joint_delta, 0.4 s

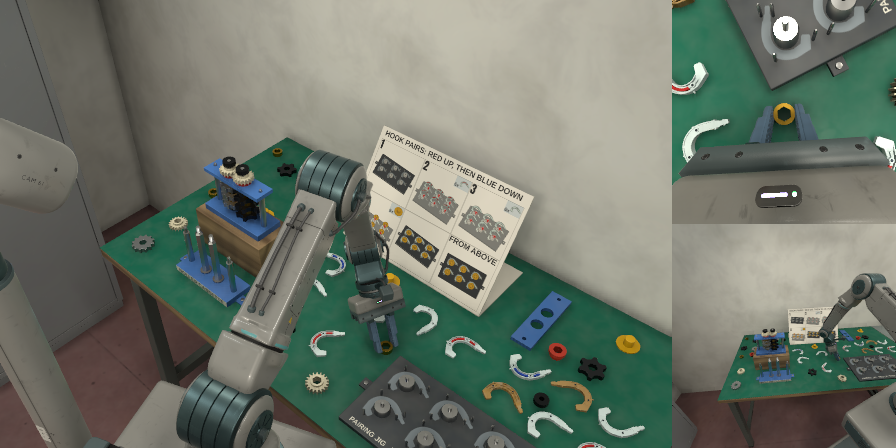R joints 7 54 5 100 -35 51 -23, 499 -112 839, -34 -36 -87, -73 68 0, 29. Torso joints 589. Base. Camera -376 -352 1971, 70 28 -66, 37 -93 -1

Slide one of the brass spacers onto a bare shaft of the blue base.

R488446512528496522477472
